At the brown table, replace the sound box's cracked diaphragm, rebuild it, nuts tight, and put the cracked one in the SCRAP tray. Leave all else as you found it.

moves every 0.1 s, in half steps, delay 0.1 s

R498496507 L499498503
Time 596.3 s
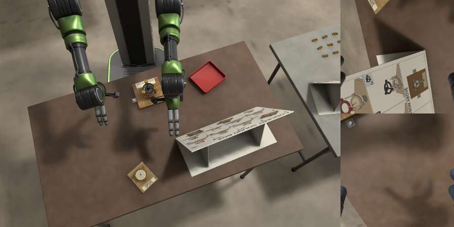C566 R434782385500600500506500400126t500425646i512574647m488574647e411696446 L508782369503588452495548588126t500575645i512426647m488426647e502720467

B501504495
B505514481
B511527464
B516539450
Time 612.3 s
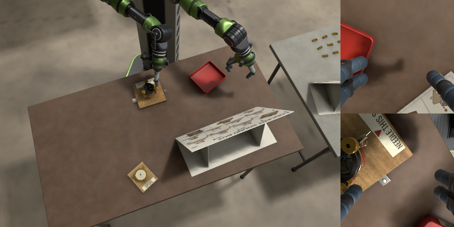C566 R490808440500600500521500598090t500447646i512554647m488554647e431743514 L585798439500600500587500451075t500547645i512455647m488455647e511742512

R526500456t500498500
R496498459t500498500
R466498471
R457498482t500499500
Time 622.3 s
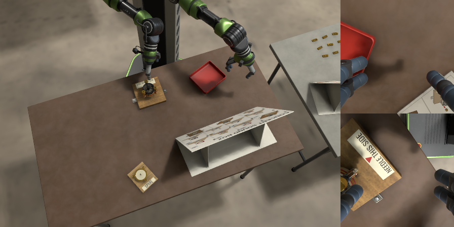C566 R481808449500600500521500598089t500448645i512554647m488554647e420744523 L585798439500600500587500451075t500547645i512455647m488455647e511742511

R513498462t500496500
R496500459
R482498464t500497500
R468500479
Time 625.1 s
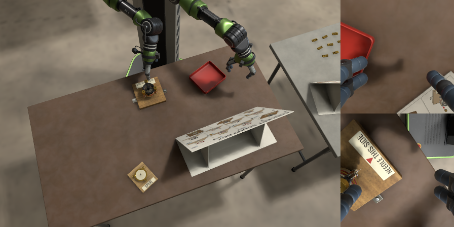C566 R479808450500600500521500598092t500446646i512554647m488554647e419744524 L585798439500600500587500451075t500547645i512455647m488455647e511742511

R539498465t500499500
R524500457
R492500461t500498500
R458500473
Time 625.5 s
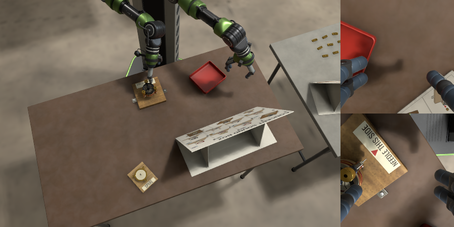C566 R483808444500600500522500598092t500446646i512554647m488554647e424744520 L584798439500600500587500451075t500547645i512455647m488455647e511743511

R444498488
R467498502
R504498511
R530500522
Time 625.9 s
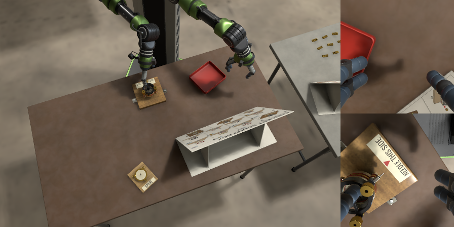C566 R476808441500600500522500598093t500444646i512554647m488554647e421744521 L584798439500600500587500451075t500547645i512455647m488455647e511742511

R536500533t500501500
R511500543t500504500
R486498548t500506500
R479500538t500507500
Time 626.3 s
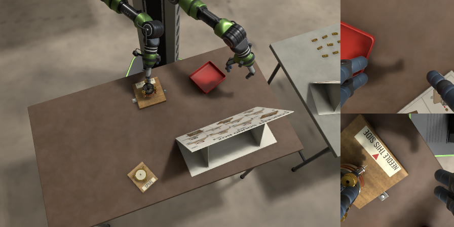C566 R481808446500600500521500598096t500441645i512554647m488554647e422744522 L585798438500600500587500451075t500547645i512455647m488455647e511743511

R487500519
R515500489
R539498465t500499500
R526500456t500498500
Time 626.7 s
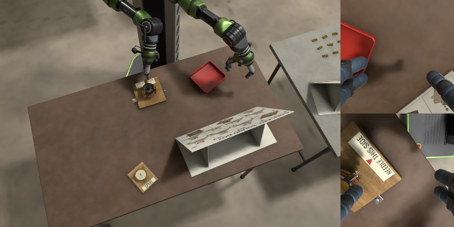C566 R481808448500600500522500598091t500447645i512554647m488554647e420744524 L584798439500600500587500451075t500547645i512455647m488455647e511742511

R494500460
R458500473
R442498489
R467498502
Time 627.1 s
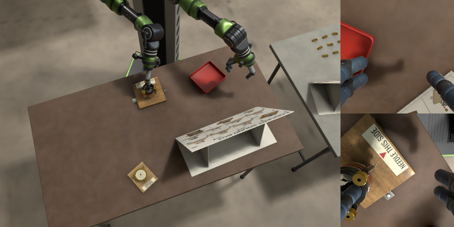C566 R479808441500600500522500598092t500445645i512554647m488554647e423744520 L585798438500600500587500451075t500547645i512455647m488455647e511743511

R504498511
R530500522
R536500533t500501501
R512498544
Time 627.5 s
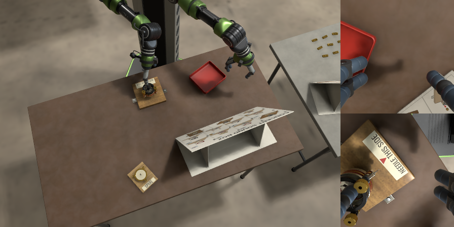C566 R479808443500600500522500598097t500440644i512554647m488554647e422744521 L584798439500600500587500451075t500547645i512455647m488455647e511743511

R486498548t500506502
R479500538t500507501
R487502519
R515500489
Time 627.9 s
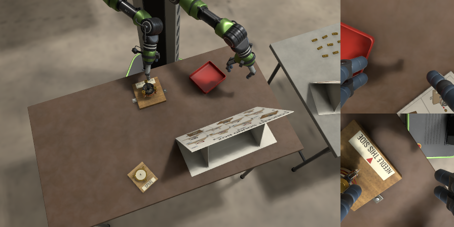C566 R479808450500600500521500598092t500446646i512554647m488554647e419744524 L585798439500600500587500451075t500547645i512455647m488455647e511742511

R539498465t500499500
R526498456t500498500
R493500458
R466500471
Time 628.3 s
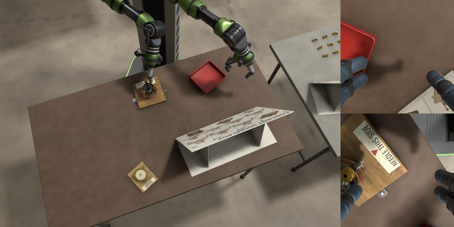C566 R483808444500600500522500598092t500446646i512554647m488554647e424744520 L584798439500600500587500451075t500547645i512455647m488455647e511743511

R455500483
R467498494
hold
R496498499
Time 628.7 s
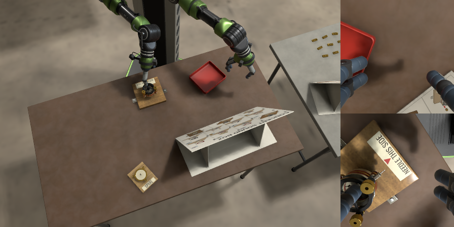C566 R477808440500600500522500598092t500445646i512554647m488554647e422744520 L584798439500600500587500451075t500547645i512455647m488455647e511742511

hold
hold
hold
R506498511
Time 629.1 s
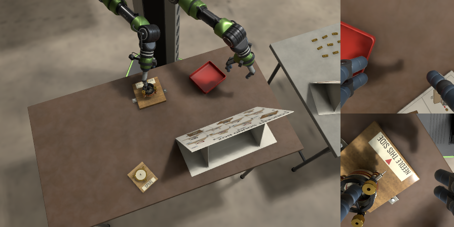C566 R477808440500600500522500598092t500445646i512554647m488554647e422744520 L585798438500600500587500451075t500547645i512455647m488455647e511743511

R512498519
R524498528
R526500536
R506500544
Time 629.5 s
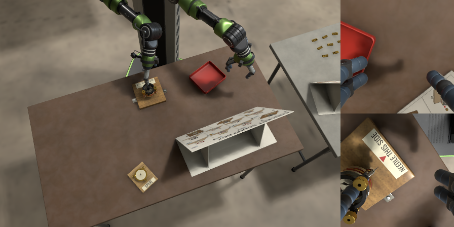C566 R481808444500600500522500598096t500442645i512554647m488554647e422744521 L585798438500600500587500451075t500547645i512455647m488455647e511743511

R483500547t500504500
R478500536
R489502518t500504500
R515500489t500501500
